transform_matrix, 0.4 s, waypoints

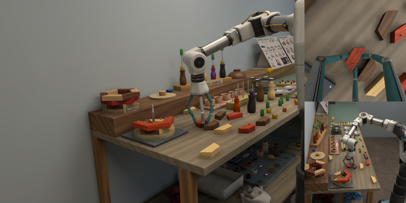R 504 -241 18, 1 -15 -99, -100 -8 0, 45, tips 0 -32 199, 24 14 199, -23 14 199. Base. Camera -88 833 403, 62 -75 -22, -78 -62 -7
matrix: 0.075 -0.997 0.014 0.504 -0.985 -0.076 -0.155 -0.241 0.155 -0.002 -0.988 0.018; gripper: 0.045; thumb: 0.000 -0.032 0.199; index: 0.024 0.014 0.199; middle: -0.023 0.014 0.199
base: 0.000 0.000 0.000

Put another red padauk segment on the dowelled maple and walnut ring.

matrix: 0.075 -0.997 0.014 0.504 -0.985 -0.076 -0.154 -0.241 0.155 -0.002 -0.988 0.018; gripper: 0.030; thumb: 0.000 -0.024 0.198; index: 0.015 0.009 0.197; middle: -0.015 0.009 0.197
